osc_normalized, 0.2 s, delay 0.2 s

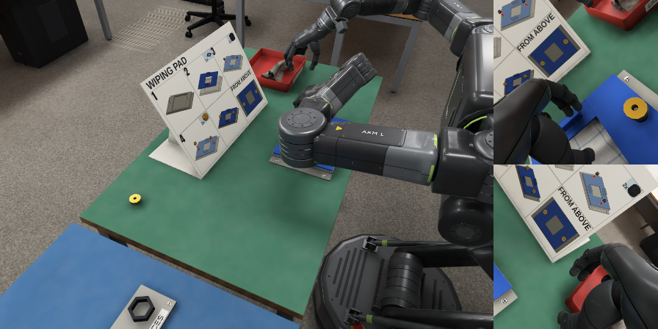R 514 -267 142, 0 0 -100, 93 37 0, 50, tips 15 14 124, 24 79 125, 7 79 125, -10 41 66, -22 39 59. L 420 -107 77, 0 -1 -100, -99 16 0, 53, tips 15 -12 124, 24 -80 125, 6 -80 126, -10 -41 60, -22 -40 55. Base. Camera 250 753 720, 29 -64 -71, -91 -42 0

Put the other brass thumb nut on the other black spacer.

[-0.002, -0.002, -0.004, 0.000, 0.000, 0.204, -0.05, 0.000, 0.000, 0.000, 0.000, 0.000, 0.000, 0.000, 0.000, 0.000, 0.000, 0.000, 0.000, 0.000, 0.000, 0.000, 0.070, 0.338, -0.001, 0.008, 0.002, 0.021, -0.25, 0.000, 0.000, 0.000, 0.000, 0.000, 0.000, 0.000, 0.000, 0.000, 0.003, -0.001, 0.007, 0.000, 0.000, 0.000, 0.000, 0.000, 0.000]
